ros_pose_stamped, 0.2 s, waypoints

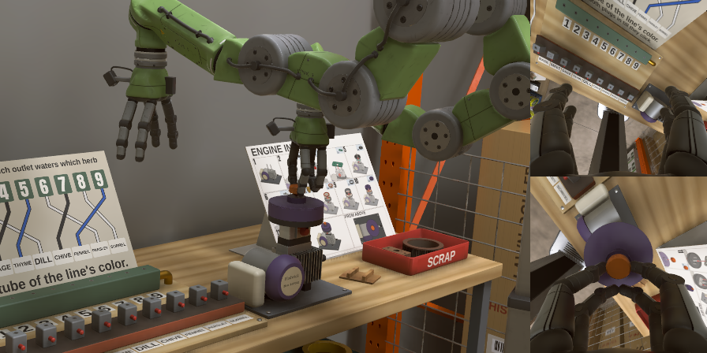R 428 -243 231, 0 1 -100, 65 -76 0, 28, tips 18 -22 146, 18 22 146, -18 7 142, -18 -7 142. L 628 51 332, 0 0 -100, 14 -99 0, 126, tips 18 74 147, 18 -74 147, -18 -74 147, -18 74 147. Base. Camera -260 1416 635, 42 -88 -21, -90 -44 5
right_pose: {position: {x: 0.4284, y: -0.2427, z: 0.2310}, orientation: {x: -0.938, y: -0.347, z: 0.000, w: 0.003}}
right_gripper: {position: 0.0278}
right_thumb: {thumb_x: 0.0179, thumb_y: -0.0218, thumb_z: 0.1464}
right_index: {index_x: 0.0184, index_y: 0.0220, index_z: 0.1463}
right_middle: {middle_x: -0.0184, middle_y: 0.0067, middle_z: 0.1418}
right_ring: {ring_x: -0.0184, ring_y: -0.0071, ring_z: 0.1419}
left_pose: {position: {x: 0.6278, y: 0.0507, z: 0.3315}, orientation: {x: -0.997, y: -0.071, z: -0.001, w: 0.002}}
left_gripper: {position: 0.1261}
left_thumb: {thumb_x: 0.0184, thumb_y: 0.0740, thumb_z: 0.1466}
left_index: {index_x: 0.0184, index_y: -0.0741, index_z: 0.1465}
left_middle: {middle_x: -0.0184, middle_y: -0.0741, middle_z: 0.1465}
left_ring: {ring_x: -0.0184, ring_y: 0.0741, ring_z: 0.1465}
base: {forward: 0.0000, left: 0.0000, turn_left: 0.000}

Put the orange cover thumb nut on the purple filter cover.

right_pose: {position: {x: 0.4290, y: -0.2426, z: 0.2301}, orientation: {x: -0.937, y: -0.349, z: 0.000, w: 0.002}}
right_gripper: {position: 0.0295}
right_thumb: {thumb_x: 0.0179, thumb_y: -0.0233, thumb_z: 0.1464}
right_index: {index_x: 0.0184, index_y: 0.0225, index_z: 0.1460}
right_middle: {middle_x: -0.0184, middle_y: 0.0074, middle_z: 0.1416}
right_ring: {ring_x: -0.0184, ring_y: -0.0078, ring_z: 0.1416}
left_pose: {position: {x: 0.6276, y: 0.0511, z: 0.3317}, orientation: {x: -0.998, y: -0.065, z: 0.002, w: -0.001}}
